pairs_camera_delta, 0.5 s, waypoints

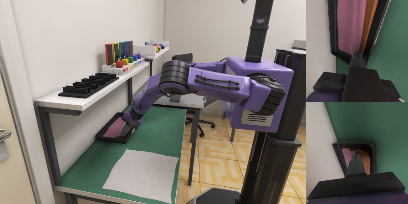R -124 85 1176, -59 70 39, 78 62 5, 2. L -153 158 979, -53 75 40, 82 57 2, 2. Base. Camera 1254, 2 -94 -35

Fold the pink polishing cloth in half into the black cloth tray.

R: position x=+7 y=-5 z=-3 rotation rx=-1.3 ry=+3.0 rz=-6.8 grip=-2 | L: position x=+3 y=-2 z=-1 rotation rx=-0.6 ry=+1.4 rz=-4.0 grip=-2 | base forward=+0 left=+0 turn_left=+0.0
